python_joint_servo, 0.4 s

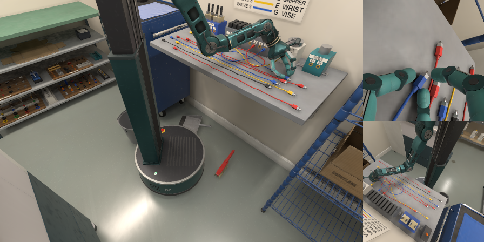R joints -15 22 85 -19 -67 123, 613 -10 905, 36 -71 -60, -64 -66 40, 26, tips 0 -21 152, 18 10 153, -19 11 153. Torso joints 699. Base. Camera 162 -794 1391, -5 69 -72, 100 4 -3
arm.servo_j([-0.262, 0.379, 1.490, -0.330, -1.168, 2.154])
arm.gripper.move(0.026)
arm.move_thumb(0.000, -0.021, 0.152)
arm.move_index(0.018, 0.010, 0.153)
arm.move_middle(-0.019, 0.011, 0.153)
torso.move(0.699)
base.move(0.000, 0.000, 0.000)

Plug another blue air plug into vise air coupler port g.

arm.servo_j([-0.254, 0.375, 1.495, -0.291, -1.154, 2.098])
arm.move_middle(-0.018, 0.011, 0.152)
